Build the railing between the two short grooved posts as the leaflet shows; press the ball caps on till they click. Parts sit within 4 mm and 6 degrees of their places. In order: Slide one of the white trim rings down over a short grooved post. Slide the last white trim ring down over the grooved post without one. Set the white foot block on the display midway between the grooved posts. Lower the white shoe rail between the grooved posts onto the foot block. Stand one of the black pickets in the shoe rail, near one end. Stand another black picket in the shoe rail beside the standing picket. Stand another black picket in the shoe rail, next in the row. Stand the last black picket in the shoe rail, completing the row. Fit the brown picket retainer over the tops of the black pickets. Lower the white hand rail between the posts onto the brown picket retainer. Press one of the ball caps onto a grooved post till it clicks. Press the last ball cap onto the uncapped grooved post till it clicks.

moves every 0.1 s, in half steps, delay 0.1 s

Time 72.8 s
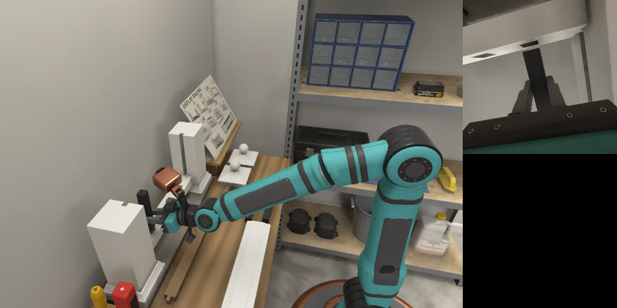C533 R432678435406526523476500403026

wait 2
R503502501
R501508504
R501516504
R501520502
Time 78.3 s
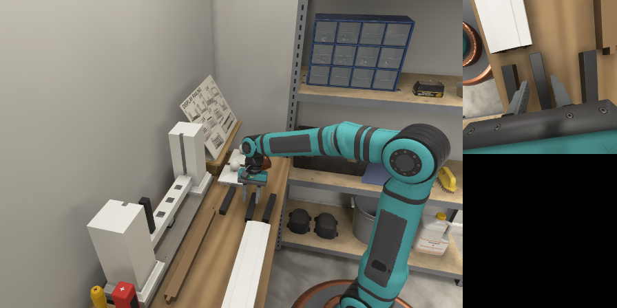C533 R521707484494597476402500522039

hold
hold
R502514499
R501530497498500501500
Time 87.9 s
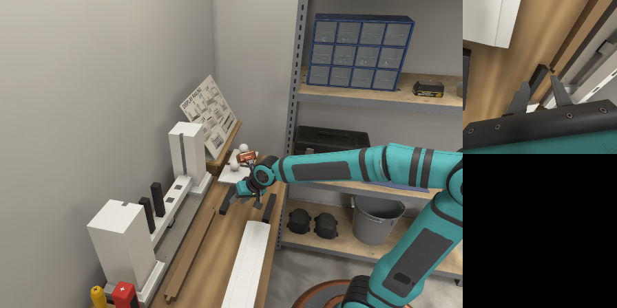C533 R510699476457587525413468463039

R585512525464538479500
R580510523464538479500
R575510523464536479500
R569506518462536480500
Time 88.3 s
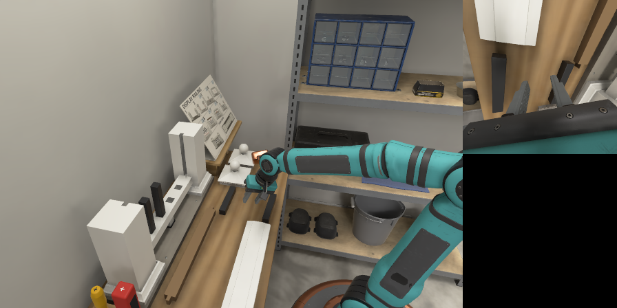C533 R523702479470594515405472487039

R561502515462534480500
R554500512460532479500
R547498510460532479500
R541500508457530478500
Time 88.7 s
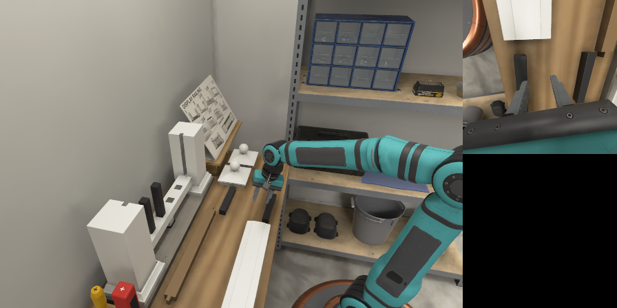C533 R532702481481598499402481509039

R537504507460528479500
R532516505465524481500
R526528505471518485500
R518528502481512490500
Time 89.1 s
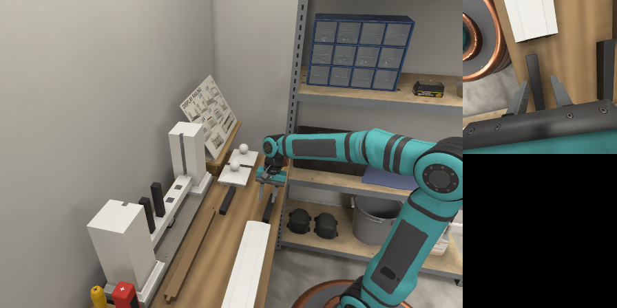C533 R538704483489598481404495526039

hold
hold
hold
hold
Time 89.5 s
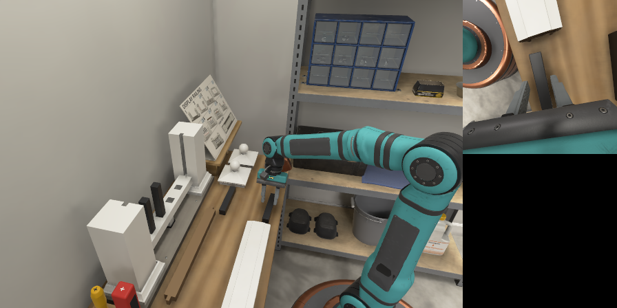C533 R539707483492597475405499530039

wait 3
R499498498
hold
hold
R501524497
R501548497
R501572497
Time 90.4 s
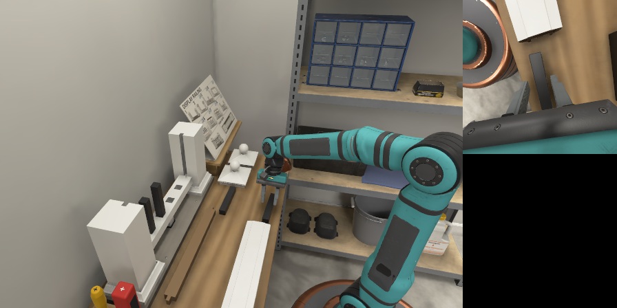C533 R539708483492597475405499530039

R500576500
R502556499
R502532499
hold
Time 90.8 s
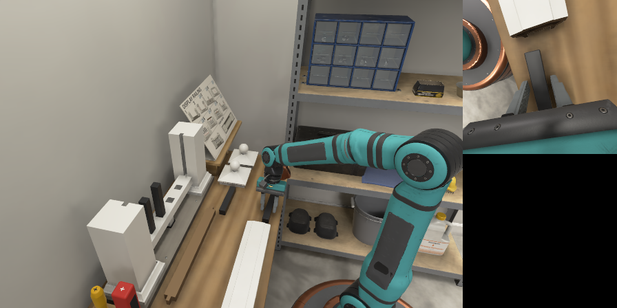C533 R539719483492596475405500530039

hold
hold
R502500499500500500461
hold
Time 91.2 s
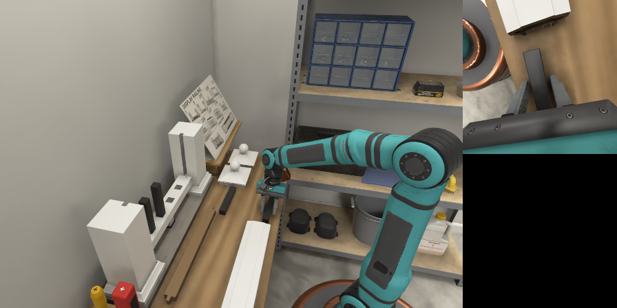C533 R539720483492597475405499530036

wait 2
R499494498
R497470499
R491442499504496499500
R472428500514490503500
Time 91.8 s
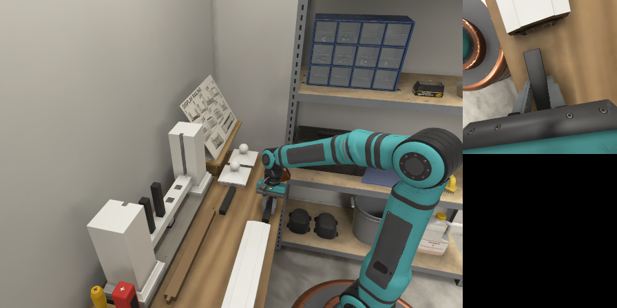C533 R539718483492596475405500530027

R449428502526480507500
R430442503535474512500
R420450503538470515500
R413456501541470517500
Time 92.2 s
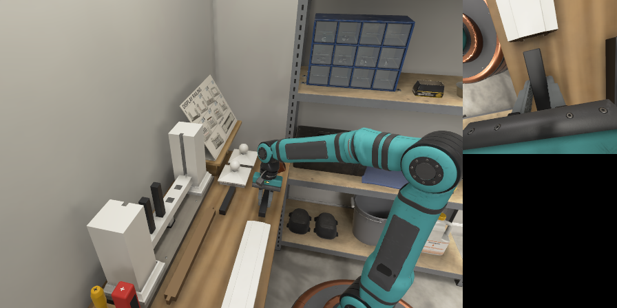C533 R532708483491599487402494520027

R408458501541468517500
R404458500539468517500
R399458498539466519500
R395458495538466520500
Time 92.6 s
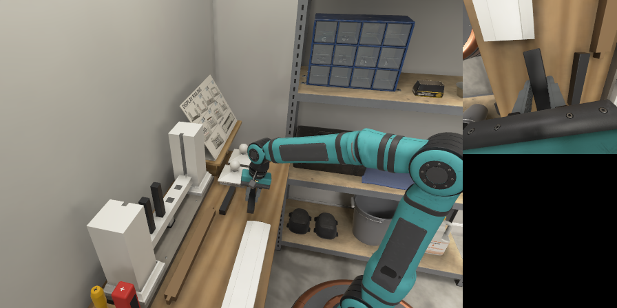C533 R518702484484599505401484501027

R392456492538466520500
R387456490538466520500
R384454487536466522500
R378456484536466522500
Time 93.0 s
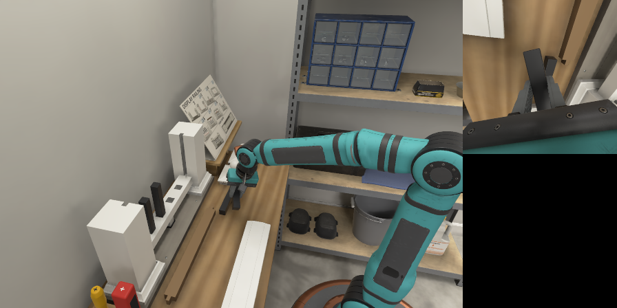C533 R501696483472594520405477479027

R378456483536464522500
R377456481536464522500
R380456482536464522500
R388456481535466523500
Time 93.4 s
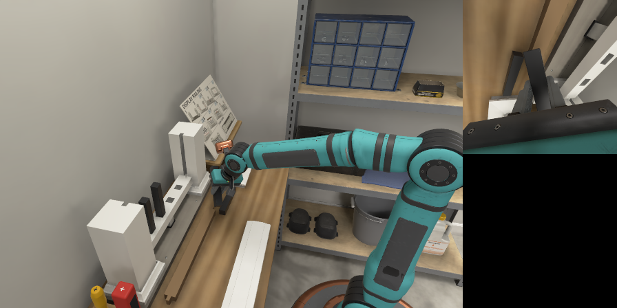C533 R483690481458585531414473458027

R395460482535466525500
R404462485535468525500
R411464487537468524500
R422466487537468524500
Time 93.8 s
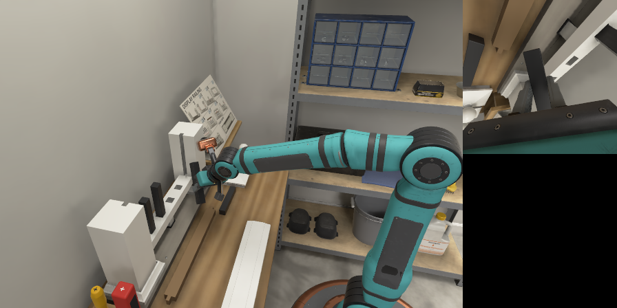C533 R467684478443573537426473438027

R429468489537466524500
R438470489537466524500
R445472491535466525500
R451474491535466523500
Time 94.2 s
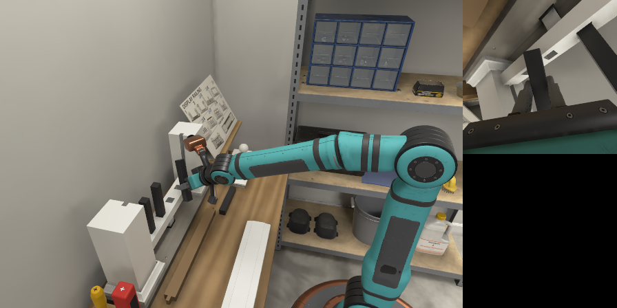C533 R456680477428558539441479422027

R458476490533468524500
R462476489532468522500
R464478490529470521500
R463482488529470521500
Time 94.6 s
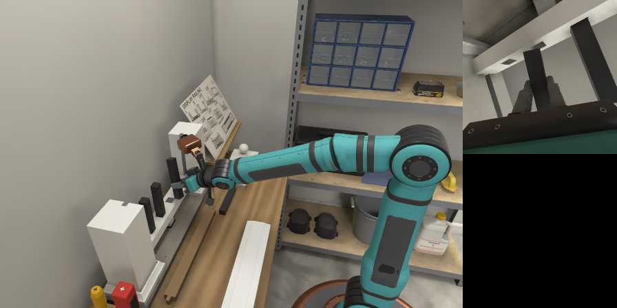C533 R449676476416542535457488410027

R466490489527470520500
R472508489524474517500
R480522493518480513500
R490524495510488509500
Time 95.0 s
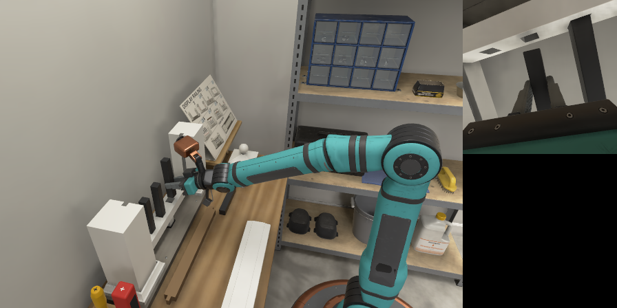C533 R443676474408530526472498404027

hold
hold
hold
hold
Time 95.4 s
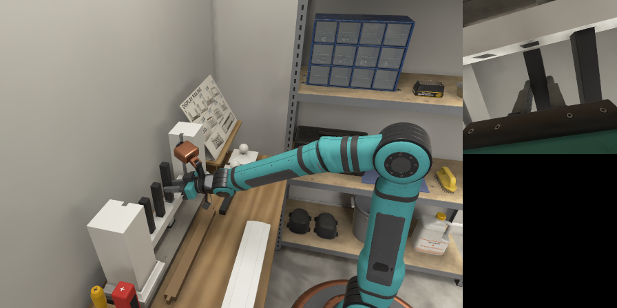C533 R442679474406526524475500403027

hold
hold
R504496499
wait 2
R504500500500498500500
R504506500
R504514500
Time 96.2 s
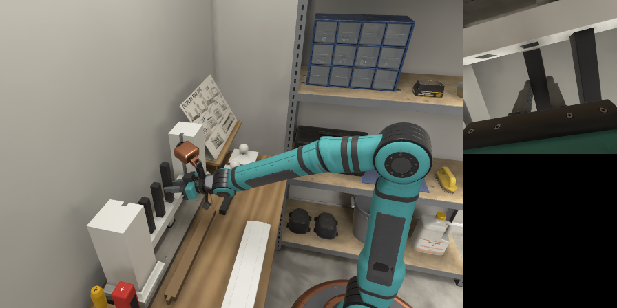C533 R442679474406527523476500403027

R503520501
R503526501
R503530501
R504530499
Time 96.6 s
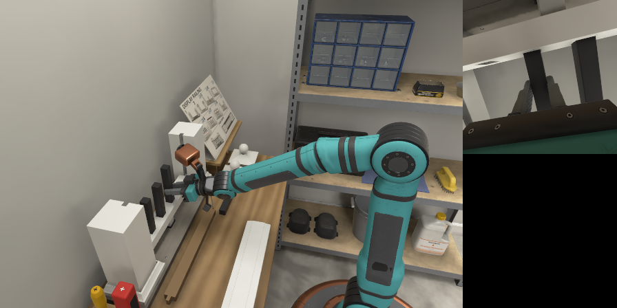C533 R442683474406526523476500403027

R504522499
R504514499
R504506499
hold
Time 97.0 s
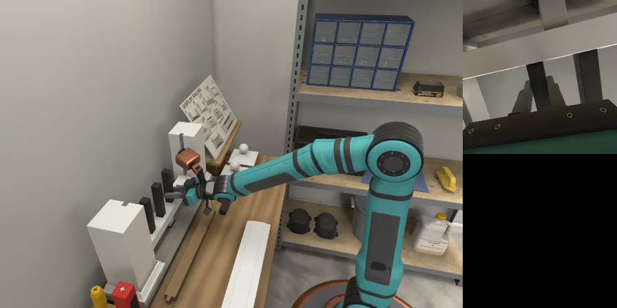C533 R442686474406526523476500403027

hold
hold
R504498499500500500513
R506496498
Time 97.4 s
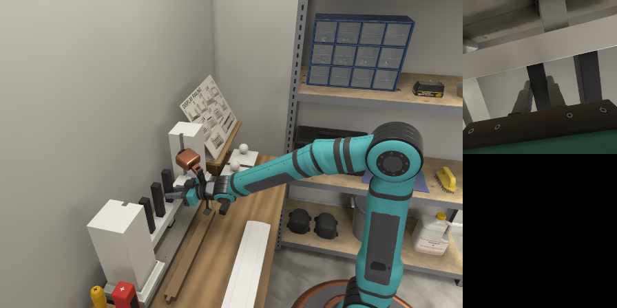C533 R442686474406526523476500403036

R506496498
R512496498501500497500
R538494492505500496500
R566490488510500492500
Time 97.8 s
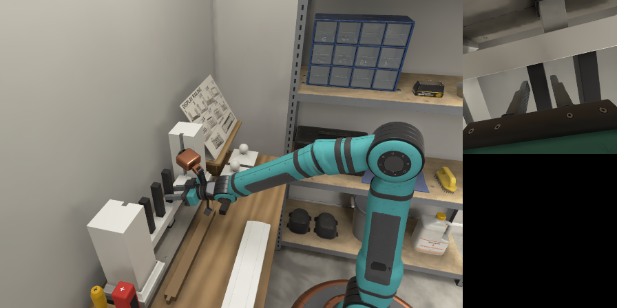C533 R444686474407527523476501403040

R574494491520500484500
R564500499527500477500
R543510507535500469500
R528514513537498467500
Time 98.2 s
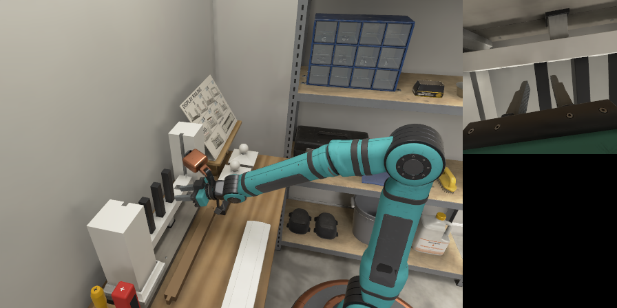C533 R454686473409533527477515404040

R522516513536496465500
R518516514535496463500
R519516516535494463500
R522518517534494461500
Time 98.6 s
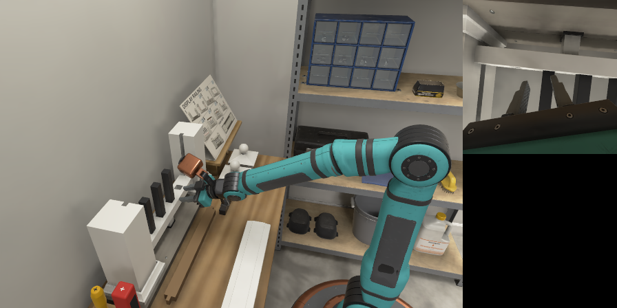C533 R456689475416544532484537408040

R524518519532492460500
R528518522532492460500
R533518524531490458500
R537520529530488456500
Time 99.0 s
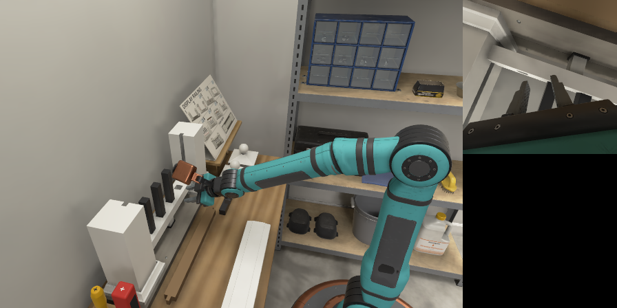C533 R460692479425555538497554416040

R544520530527488453500
R547522533524486452500
R552520536522486451500
R556520539522484451500
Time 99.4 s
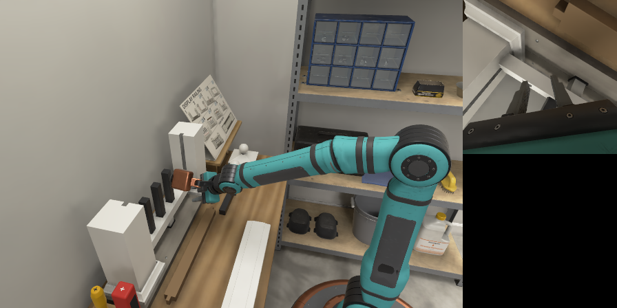C533 R467696484437566541518564425040

R561520541519484450500
R563520542517484450500
R566518543515482449500
R564516544510482449500
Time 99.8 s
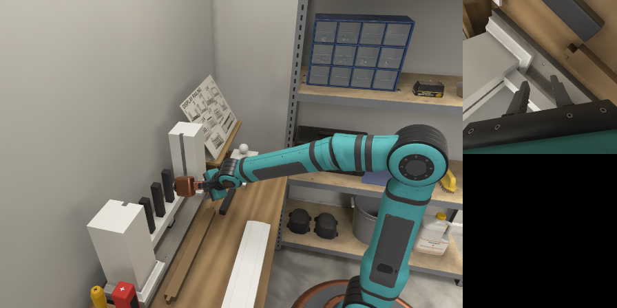C533 R475699490452576544541563434040

R563514542508480448500
R560512539506478448500
R559512537502476450500
R556506534500474451500
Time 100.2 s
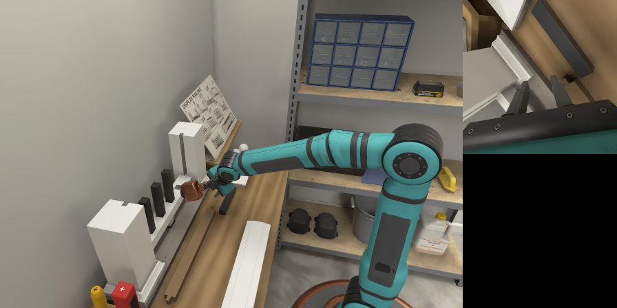C533 R485702497469585542563551442040

R552504534497472452500
R548500531495472453500
R543498528491470454500
R542496525489468455500
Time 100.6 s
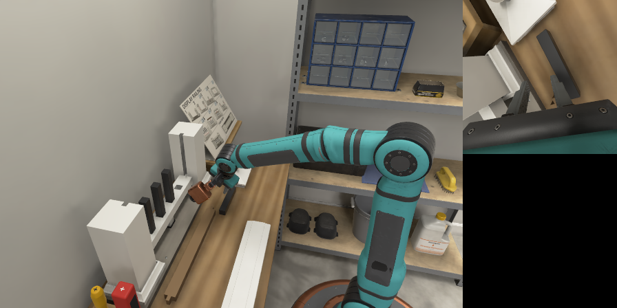C533 R492703501486592537582532453040

R539494524487468456500
R538500520484468459500
R532514518484472463500
R527528515487476471500
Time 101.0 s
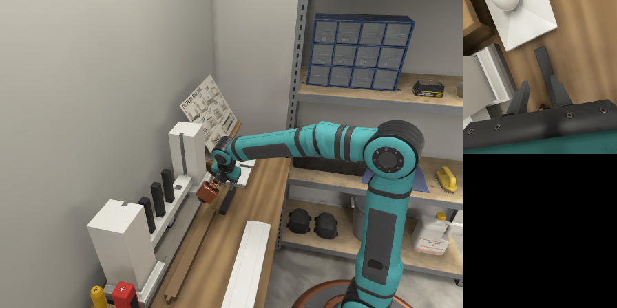C533 R497703505501596529594509466040

R519526510490484480500
hold
hold
hold
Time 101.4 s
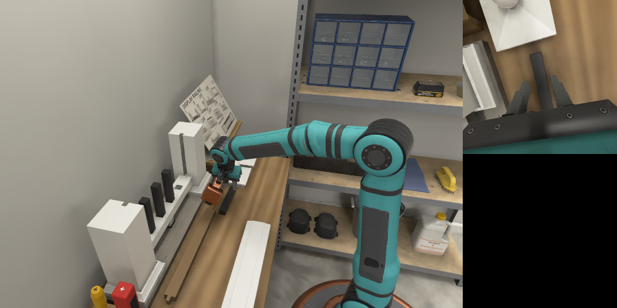C533 R499706506507597525596500473040

hold
R503516501
R501532502
R501548502
R500554500
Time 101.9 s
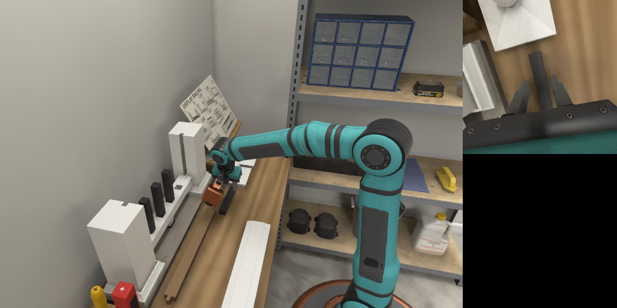C533 R499709506507597525596500473040

R502556499
R502552499
R502538499
hold
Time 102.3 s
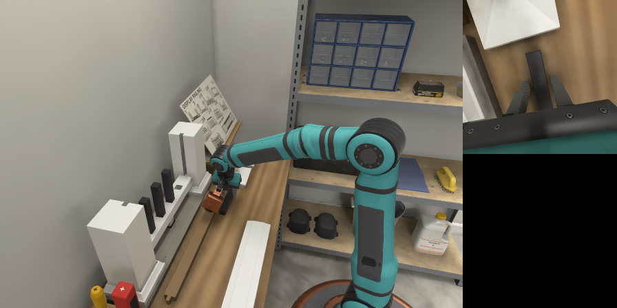C533 R499718506507597525596500473040

hold
R502500499
hold
hold
R502498499500500500461
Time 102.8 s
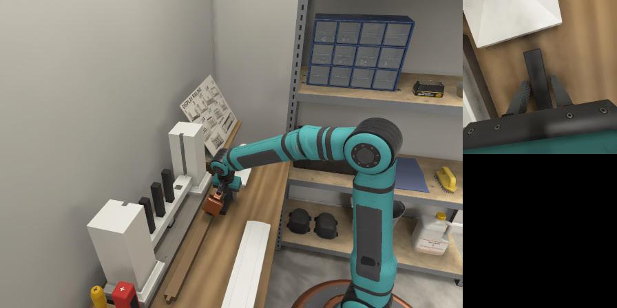C533 R499720506507597525596500473040

hold
hold
hold
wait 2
R504482499501502502500
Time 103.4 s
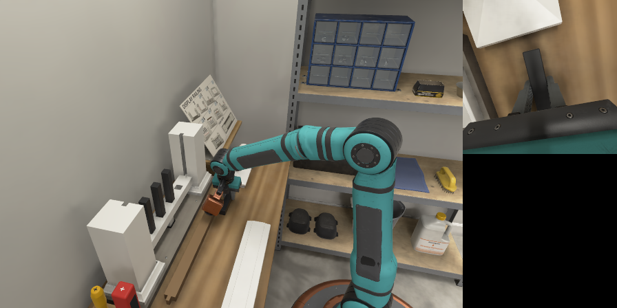C533 R499720506507597525596500473027

R505452496504504505500
R506434489509512512500
R506432483514518520500
R508444476518526530500
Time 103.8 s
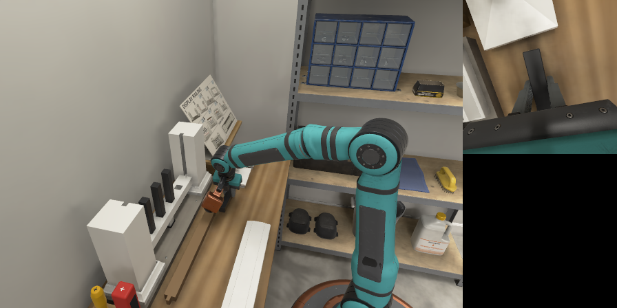C533 R500713505504596528595505468027

R507460474520530535500
R503468473519532540500
R497470475518530542500
R489472476516530543500
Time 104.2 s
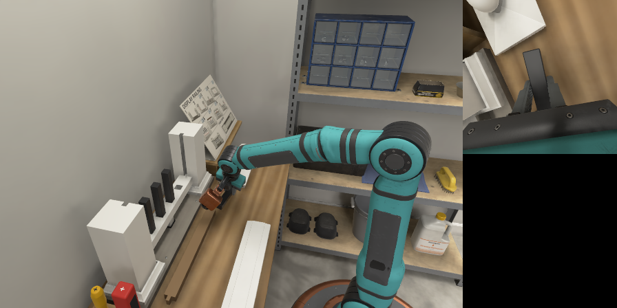C533 R500708502492592538586526455027

R483470479513528546500
R478468481512528547500
R476468481508526548500
R472466483506524549500
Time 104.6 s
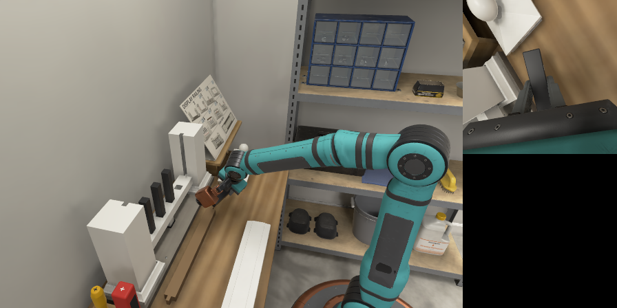C533 R497703499477586546569548446027

R470466484502522551500
R468466484500522551500
R466464485498522552500
R466462485494520552500
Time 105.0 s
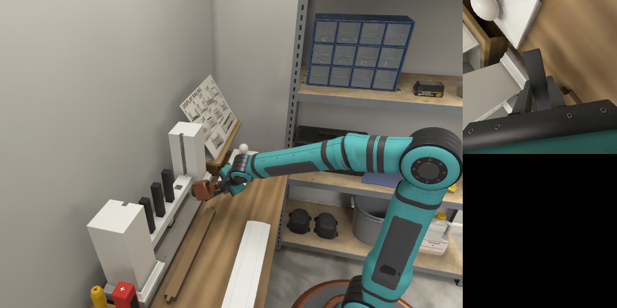C533 R492699496462577551547564439027

R464464484492518552500
R462462485490516551500
R462462485488516552500
R460462485483514551500
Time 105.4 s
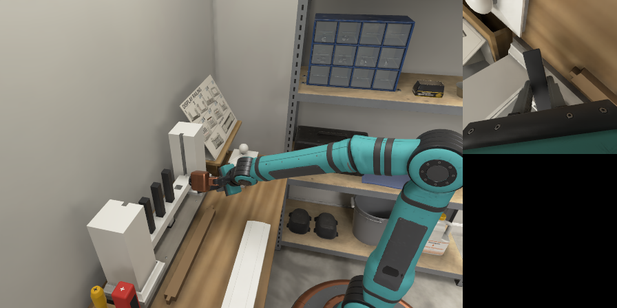C533 R486693494447567552523570432027

R460464485481514550500
R456464487479512551500
R455464489478510549500
R453462490476508548500
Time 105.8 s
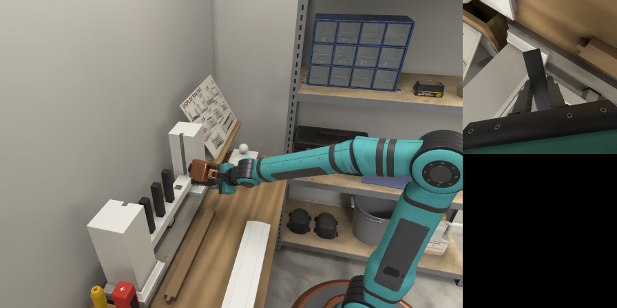C533 R479688492434557550499565424027

R451462491473506547500
R450462491470504546500
R446464493468502544500
R443464496465500543500
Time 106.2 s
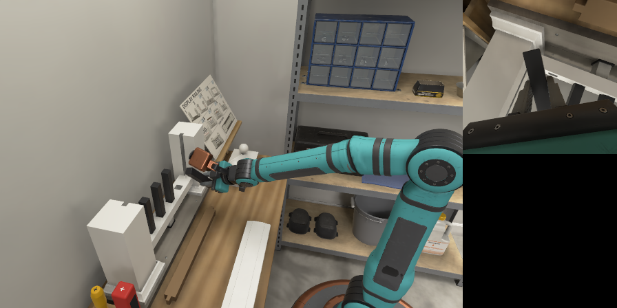C533 R471683491423546544482551416027

R437466498464500541500
R432466502462498540500
R427466504461496538500
R424466508460494537500
